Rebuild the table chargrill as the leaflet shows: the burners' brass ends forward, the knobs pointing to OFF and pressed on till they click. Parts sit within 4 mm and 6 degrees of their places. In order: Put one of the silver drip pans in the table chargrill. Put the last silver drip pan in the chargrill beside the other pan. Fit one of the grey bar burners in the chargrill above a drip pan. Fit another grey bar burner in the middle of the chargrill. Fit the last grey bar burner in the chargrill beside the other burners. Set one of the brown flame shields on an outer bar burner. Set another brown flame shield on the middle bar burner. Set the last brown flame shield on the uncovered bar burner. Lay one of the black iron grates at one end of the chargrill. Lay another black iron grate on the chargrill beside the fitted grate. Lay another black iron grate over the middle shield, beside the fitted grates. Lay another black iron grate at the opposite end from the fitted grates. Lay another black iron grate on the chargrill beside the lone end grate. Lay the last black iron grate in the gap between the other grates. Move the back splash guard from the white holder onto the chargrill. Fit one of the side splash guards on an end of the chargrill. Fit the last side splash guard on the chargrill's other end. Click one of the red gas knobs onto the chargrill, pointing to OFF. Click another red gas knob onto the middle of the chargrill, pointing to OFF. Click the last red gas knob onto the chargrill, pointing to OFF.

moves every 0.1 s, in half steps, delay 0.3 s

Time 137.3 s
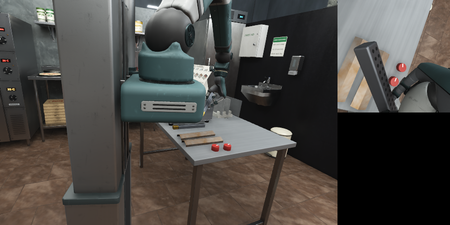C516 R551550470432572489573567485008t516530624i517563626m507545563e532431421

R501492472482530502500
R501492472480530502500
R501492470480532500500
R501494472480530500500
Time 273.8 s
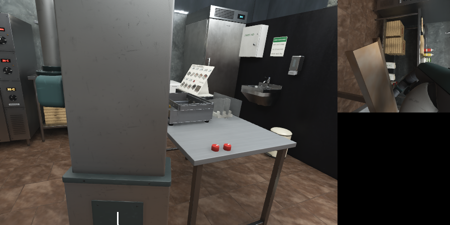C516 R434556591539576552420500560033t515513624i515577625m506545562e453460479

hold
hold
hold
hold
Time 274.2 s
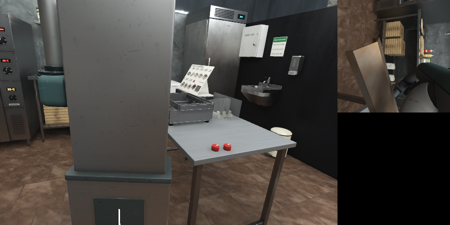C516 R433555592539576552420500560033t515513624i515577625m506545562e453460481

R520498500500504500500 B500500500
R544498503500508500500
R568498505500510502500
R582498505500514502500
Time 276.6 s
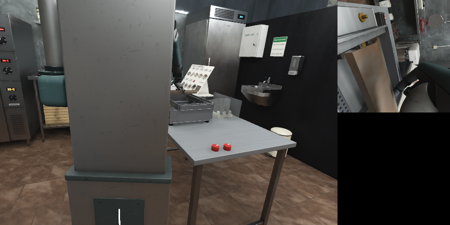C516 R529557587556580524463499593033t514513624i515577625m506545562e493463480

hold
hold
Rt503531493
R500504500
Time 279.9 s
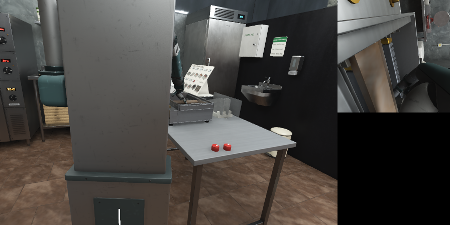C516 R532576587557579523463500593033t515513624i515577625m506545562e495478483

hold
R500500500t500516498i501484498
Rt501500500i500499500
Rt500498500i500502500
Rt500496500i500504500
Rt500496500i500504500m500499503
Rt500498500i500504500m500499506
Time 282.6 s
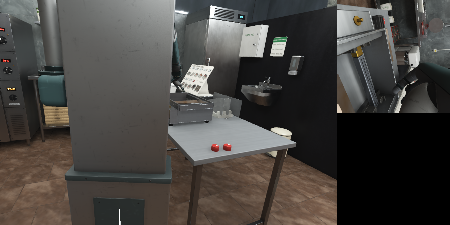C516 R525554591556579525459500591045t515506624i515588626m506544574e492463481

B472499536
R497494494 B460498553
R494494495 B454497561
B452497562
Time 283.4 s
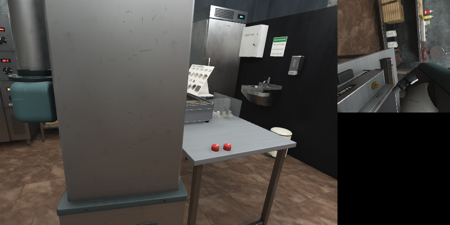C516 R483554575549579537441500580045t515506624i515588626m506544574e475464462

R504504504 B507500512
B524500526
R495504506 B537501544
B546502556
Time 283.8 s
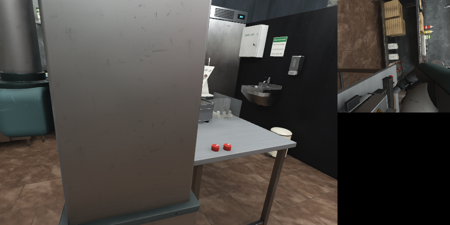C516 R469554566546579541434499575045t515506624i515588626m506544574e469464451

R496500500 B548502559
R500500500 B543502553
B532501539
R504496496 B517500520
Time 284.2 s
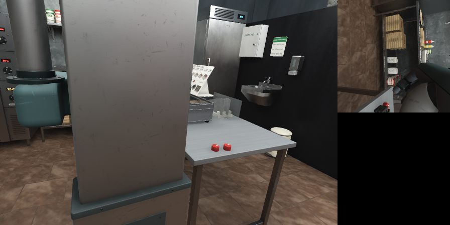C516 R434554579540579546425500566045t515506624i515588626m506544574e452464463

B507500504
R506496497 B508500494
B515500489
B523500485
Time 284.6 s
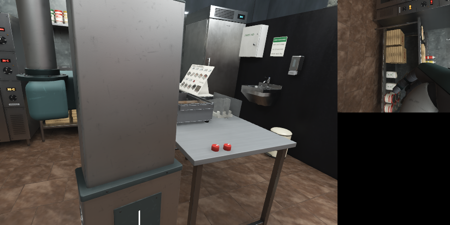C516 R408555585536579550419500558045t515506624i515588626m506544574e435464472

R496504504 B531499481
B538499477
R502500502 B544499476
B550499472
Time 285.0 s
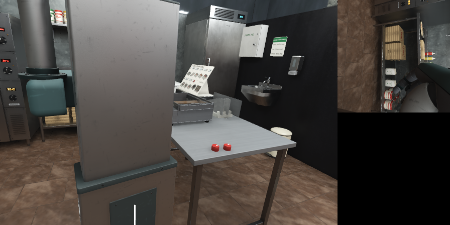C516 R412554593537579549421500561045t515506624i515588626m506544574e434463478

B555498468
R502502502500500500500 B560498465
B564498464
B567498461
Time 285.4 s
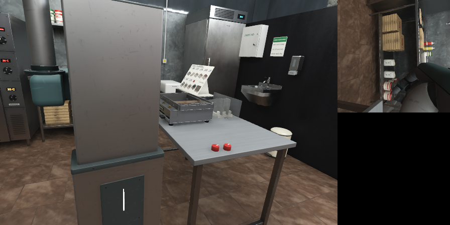C516 R420554614541579546426500567045t515506624i515588626m506544574e433463496

B570497459
R502500500 B571497458
B573497458
B573497459
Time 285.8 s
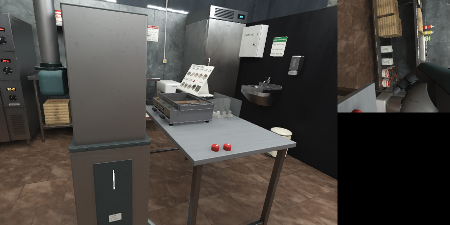C516 R434554643546579541434500575045t515506624i515588626m506544574e433464523

B571497459
B569497460
B567497462
B564498464
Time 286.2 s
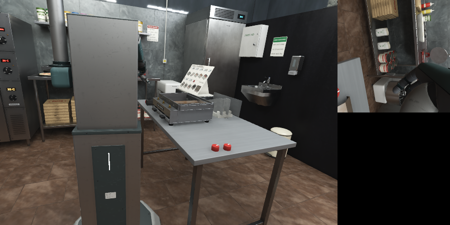C516 R453554672551579534444500583045t515506624i515588626m506544574e438464554

B560498466
B556498467
B550498471
B544499475
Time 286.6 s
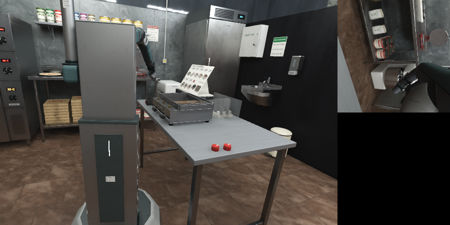C516 R474554697555579528454500589045t515506624i515588626m506544574e445464581

R498498498 B537499479
B531499482
R498498500 B524499487
B516499492
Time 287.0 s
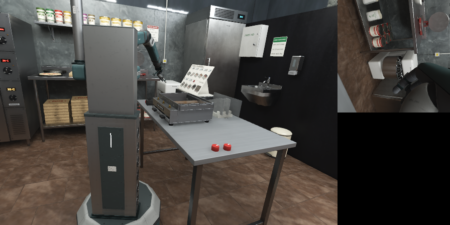C516 R491554713557579523462500593045t515506624i515588626m506544574e452464602

B508499496
hold
hold
hold
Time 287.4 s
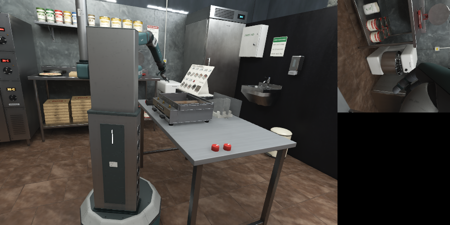C516 R498555721558579521465500594045t515506624i515588626m506544574e456464612

hold
hold
hold
hold
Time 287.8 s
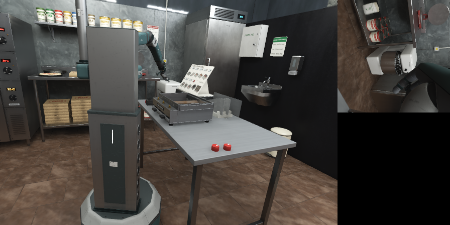C516 R498554720558579522465500594045t515506624i515588626m506544574e457464612

hold
R493514489 B500500500
R487528474
R480542464500498500500
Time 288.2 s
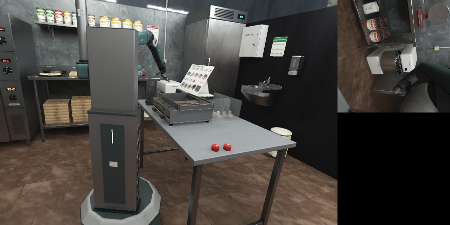C516 R499554720558579521466500594045t515506624i515588626m506544574e457464612

R475554455
R471562449
R470566444500498500500
R470568442
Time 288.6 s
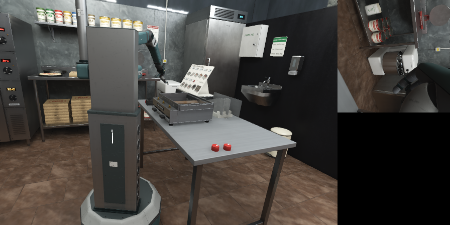C516 R495561714558579522465500594045t515506624i515588626m506544574e456462612

R472568447498498500500
R477564457498498500500
R483558470
R492546485
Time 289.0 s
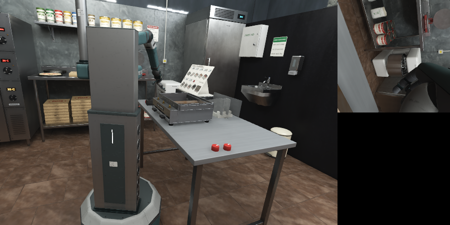C516 R489575702557579523464499593045t515506624i515588626m506544574e455462612

R497534494
R498518498
R500506500
hold
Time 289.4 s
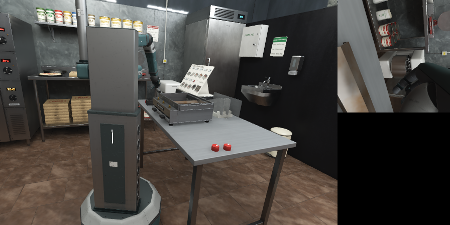C516 R486587697557579523463500593045t515506624i515588626m506544574e455468614

hold
R500518500
R500538500
R500550502
R500550500
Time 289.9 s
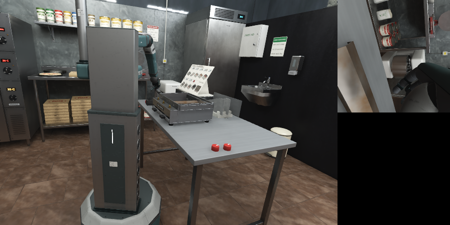C516 R486588697557579523463500593045t515506624i515588626m506544574e455470614

R500542500
R500530500
R498516500
hold
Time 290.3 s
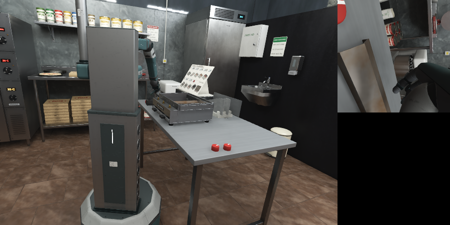C516 R486598697557579523463500593045t515506624i515588626m506544574e456479616

hold
R500500500t500504500i500496500
hold
Rt500504500i500496500
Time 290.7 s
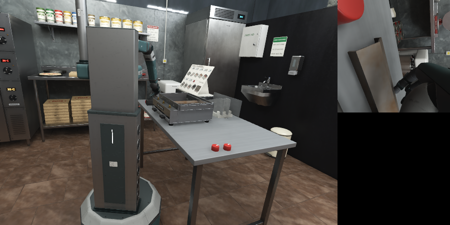C516 R486602697557579523463500593045t515506624i515588626m506544574e456483616

Rt500504500i500496500
Rt500504500i500496500
Rt500504500i500495500
Rt500503500i500501500
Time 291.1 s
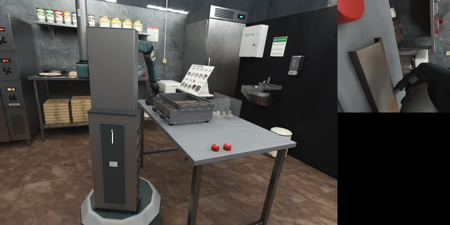C516 R486602697557579523463500593039t515509624i515583626m506544574e456483616

Rt500504500i500501500
Rt501505500i501493500
Rt502516498i502481498m500500497
Rt502527495i503471494
Rt502530493i503470492m500500497
Rt503532493i504469492m500500497
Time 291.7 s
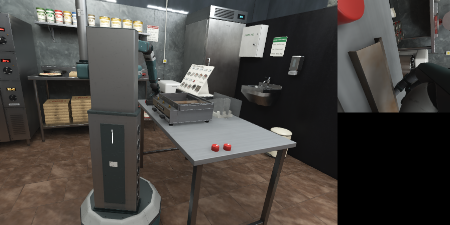C516 R486602697557579523463500593033t515514624i515581626m506544574e456483616

Rt503532492m500500497
R500500500m500500497
Rm500500497
hold
Rt502531493i502469492m500500497
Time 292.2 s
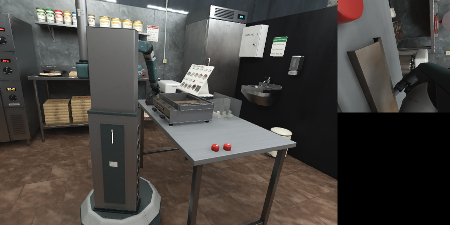C516 R486602697557579523463500593032t515515624i516579626m506544568e456483616

hold
R500498500
R500476500t503531492m500501498
R498452502
R485432510502496498500
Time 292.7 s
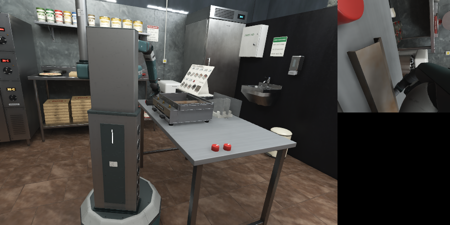C516 R486602697557579523463500593032t515515625i515579625m506544565e456483616

R470422519500494498500
R450424531500490500500
R433434539500488500500
R425438546500486500500
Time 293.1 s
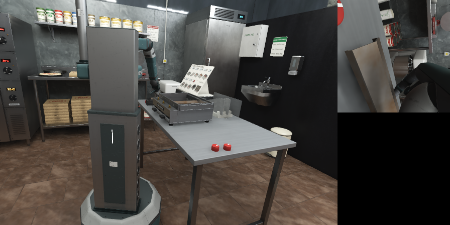C516 R485594698557578524462500592032t516514625i514579625m506545563e455475615

R425440546500486500500t500531492
R425440546500488502500
R423438546500488502500
R423438546500488500500
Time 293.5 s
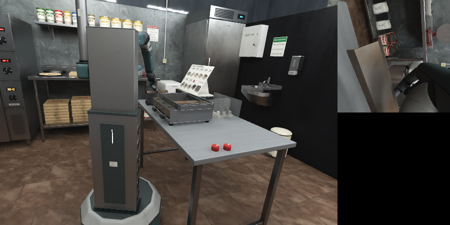C516 R472579706555578529454500589032t516515624i514579625m506545563e447465615

R423438546502488500500
R423440546500488500500
R423440546500488500500
R429444541500490500500
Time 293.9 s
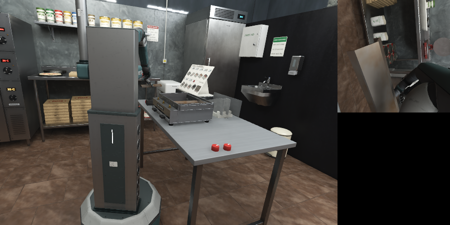C516 R455566716552579533446500584032t515514624i514579625m506545563e439459615

R436450535502490500500
R451462527502492500500
R466474518
R483486508
